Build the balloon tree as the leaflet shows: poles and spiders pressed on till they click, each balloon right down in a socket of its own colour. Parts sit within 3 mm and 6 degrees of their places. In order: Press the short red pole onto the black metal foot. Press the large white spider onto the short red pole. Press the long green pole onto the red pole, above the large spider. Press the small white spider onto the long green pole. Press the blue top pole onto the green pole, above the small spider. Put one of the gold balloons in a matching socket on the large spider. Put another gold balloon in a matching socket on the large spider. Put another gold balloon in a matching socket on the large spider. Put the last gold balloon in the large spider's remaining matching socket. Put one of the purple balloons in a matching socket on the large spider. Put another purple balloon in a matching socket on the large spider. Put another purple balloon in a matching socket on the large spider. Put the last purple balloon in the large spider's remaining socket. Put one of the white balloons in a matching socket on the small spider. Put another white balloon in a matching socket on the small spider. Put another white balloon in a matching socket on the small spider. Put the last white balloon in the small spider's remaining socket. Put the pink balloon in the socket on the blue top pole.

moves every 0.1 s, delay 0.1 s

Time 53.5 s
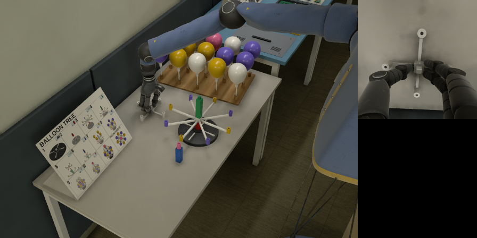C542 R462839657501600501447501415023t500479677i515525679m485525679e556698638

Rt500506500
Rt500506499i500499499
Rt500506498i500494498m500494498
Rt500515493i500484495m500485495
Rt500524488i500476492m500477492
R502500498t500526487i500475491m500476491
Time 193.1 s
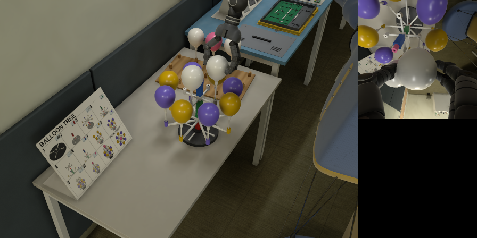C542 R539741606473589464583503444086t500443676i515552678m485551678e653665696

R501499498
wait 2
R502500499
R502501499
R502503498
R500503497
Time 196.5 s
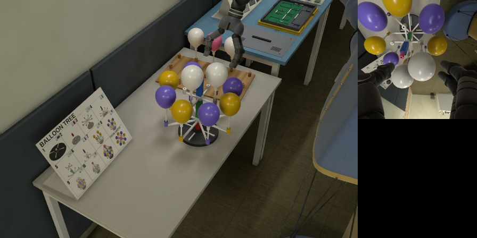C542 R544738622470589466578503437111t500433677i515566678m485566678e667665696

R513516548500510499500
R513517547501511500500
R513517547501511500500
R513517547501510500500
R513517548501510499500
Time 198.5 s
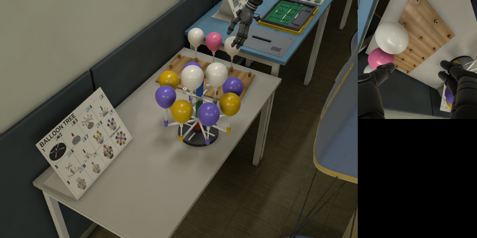C542 R570778728458590493514499401111t500432677i515566678m485566678e705672691

R511513539501509500500e493503502
R507508529501507500500e493502502
R506506519501505500500
R502501508
R501499501501501500500
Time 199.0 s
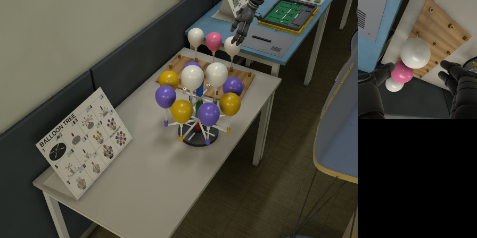C542 R574783743457590498503499400111t500432677i515566678m485566678e703673692

hold
hold
R500498499
hold
R500497499
R500497499
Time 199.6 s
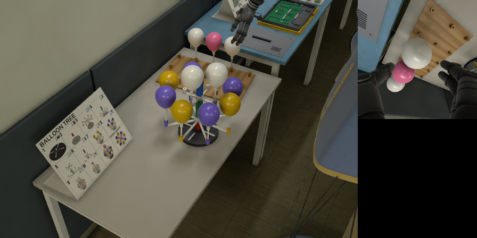C542 R574783743458591499502500400111t500432677i515566678m485566678e703673692

hold
hold
R500507500t500508500i500496500m500495500
R500516501
R501524500t500506500i500496500m500495500
R501526500t500501500i500496500m500495500
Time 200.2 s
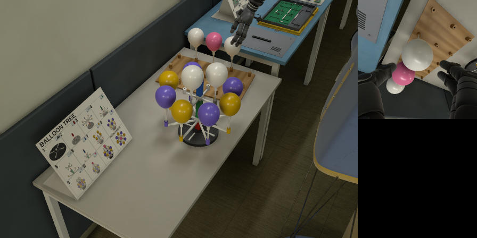C542 R573790743458591498503499400100t500440677i515563678m485561678e700674692

R501523499i500496500m500495500
R501517498i500496500m500495500
R501509498t500502500i500496500m500495500
R501503498t500503500i500496500m500495500
Rt500504500i500496500m500495500
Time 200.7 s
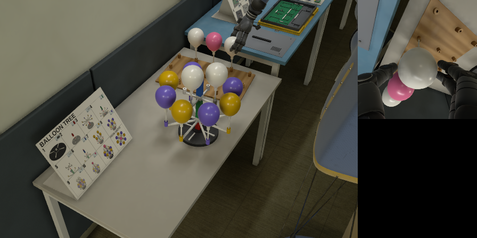C542 R574798744458591498503499400094t500440677i515558678m485555678e698676693

Rt500503500i500495500m500495500
Rt500498500i500495500m500499500
Ri500495500
Ri500495500
Rt500504500i500498500m500498500
R500495499t500510500i500495500m500494500
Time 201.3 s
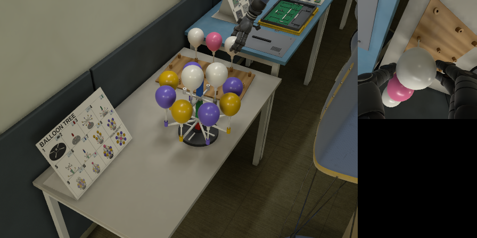C542 R574799744458591499503500400088t500441677i515552678m485552678e698676693

R500491499t500514499i500492499m500491499
R500484498i500490499m500490499
R501476498t500513499i500488499m500489499
R500463497
R498452494
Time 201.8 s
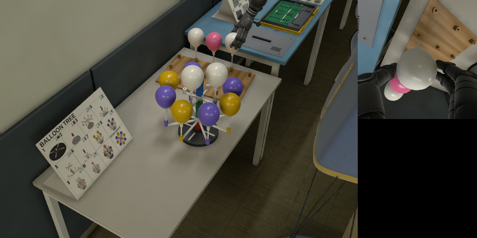C542 R573789743457590499502500400085t500443676i515552678m485551678e701674692

R494447488500496500500
R489448480500492500500
R483454471500489500500
R479461464500488499500
R476468458500487499500
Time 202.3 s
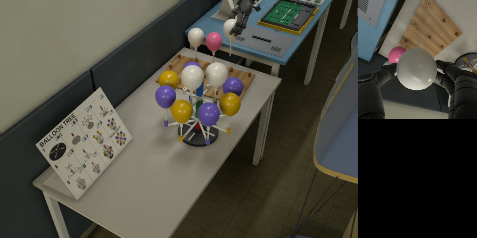C542 R567764732458590494516501401085t500443676i515551678m485551678e702671692

R474473455499487500500e482495505
R473475454499487500500e480494505
R473475454500488500500
R473476454500488500500
R474476454499487500500
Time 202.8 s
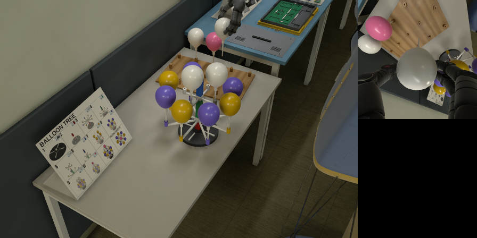C542 R551750706460590484540501408085t500443676i515551678m485551678e693669694

R474476454499487501500
R474476454500487501500
R474476454500487500500e469494504
R474475454499487500500e467491503
R474475455499488500500e466491502
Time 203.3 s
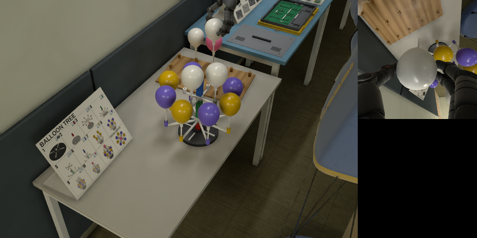C542 R538739685464590476558501419085t500443676i515551678m485551678e678665696

R474476454499488500500e465494502
R474476454500487501500e464491500
R474476454500487501500
R474475455500488501500
R474475454499488500500
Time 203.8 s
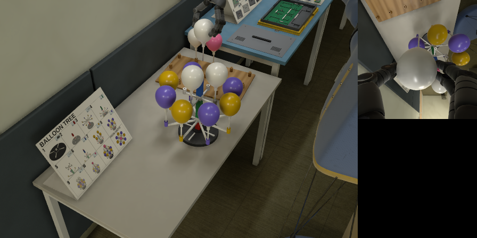C542 R523726659470590467576502435085t500443676i515551678m485551678e659660696

R474476454499488500500e459483495
R473477453499487500500e461471493
R473480453500487501500e461467490
R474488454500488501500e461480490
R478508460500490500500e464497492
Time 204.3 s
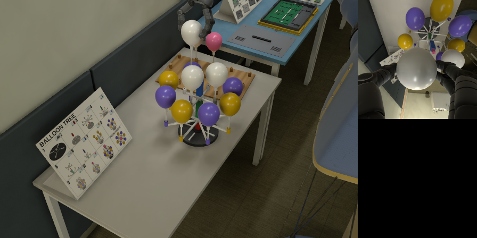C542 R509718635478589461589502454085t500443676i515551678m485551678e637647692

R483528469499491500500e471511495
R490541482e483518498
R497543492
R501535498
R502523499
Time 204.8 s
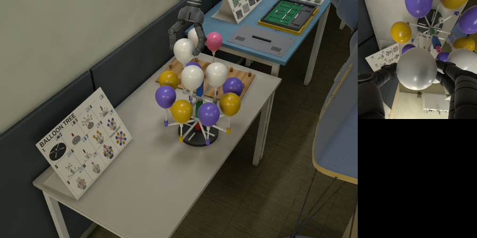C542 R505736628481589459592501460085t500443676i515551678m485551678e628654690

R502511499
hold
hold
hold
hold
hold
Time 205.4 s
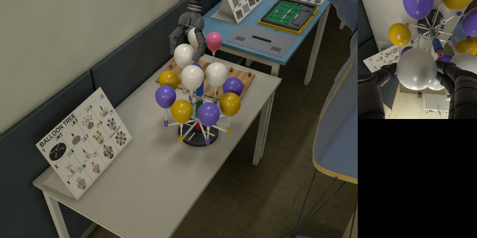C542 R505740628480589459591502460085t500443676i515551678m485551678e629656691

R501499498
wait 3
R501499498
R502500498
hold
R501500498
hold
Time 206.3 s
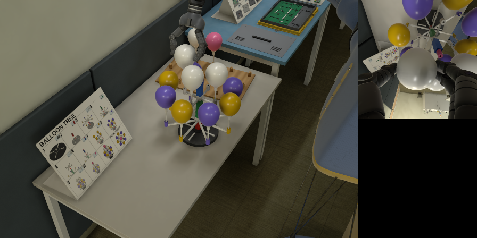C542 R505740628480589459591502460085t500443676i515551678m485551678e629657691

hold
hold
R501500499
R501501500
R500503499
R500503497
